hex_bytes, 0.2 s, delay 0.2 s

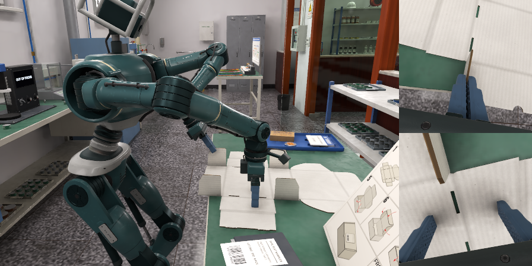R 160 463 836, 1 100 0, -14 0 -99, 87. L 44 405 1100, 56 82 -10, -15 -1 -99, 2. Base. Camera 478, -1 30 96, 100 2 0

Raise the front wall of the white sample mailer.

80080080080080080034C8F8801820802646811F67800800800
